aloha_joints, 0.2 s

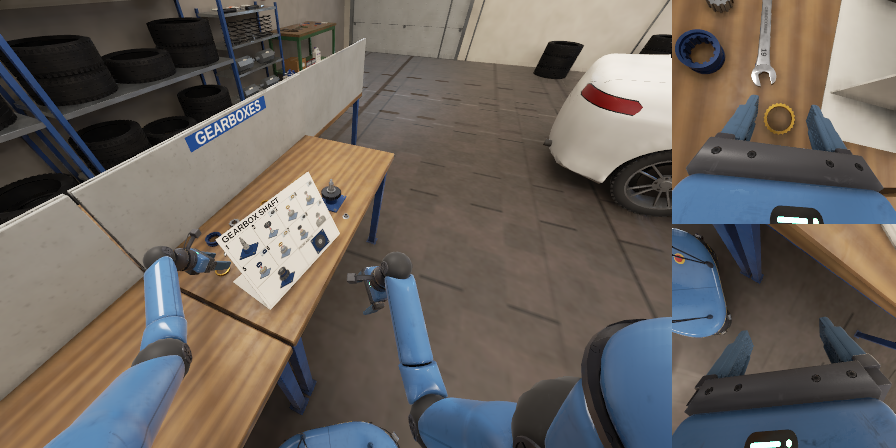R joints 1 4 112 15 -103 88, 489 -164 68, 20 26 -95, 97 8 23, 94. L joints 20 35 56 34 -73 116, 713 324 59, 49 -39 -78, -63 -78 0, 68. Torso joints 691. Base. Camera 110 -13 799, 69 -11 -71, -16 -99 0
[0.358, 0.619, 0.981, 0.598, -1.268, 2.022, 0.73, 0.016, 0.068, 1.949, 0.270, -1.802, 1.536, 1.00, 0.691, 0.000, 0.000, 0.000]

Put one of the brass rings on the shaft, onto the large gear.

[0.358, 0.620, 0.972, 0.600, -1.260, 2.017, 0.73, 0.016, 0.068, 1.949, 0.270, -1.802, 1.537, 1.00, 0.691, 0.000, 0.000, 0.000]
